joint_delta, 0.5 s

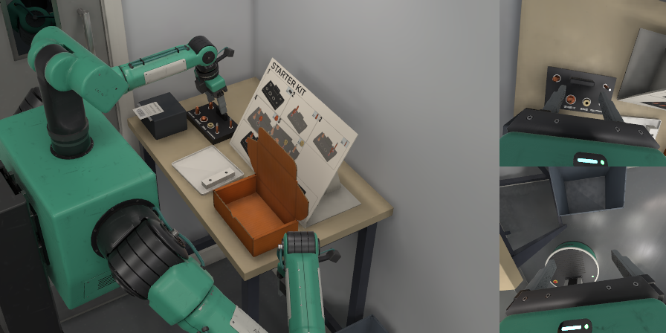R joints 32 41 -56 113 -132 95 -123, 460 -197 5, 0 0 -100, 0 -100 0, 110. L joints 45 49 -36 68 58 -82 3, 688 533 80, 20 -1 -98, -2 -100 0, 65. Torso joints 745. Base. Camera -272 -1095 1436, 42 63 -65, 83 -56 0

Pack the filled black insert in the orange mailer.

L502496501489498509495508 B500500500
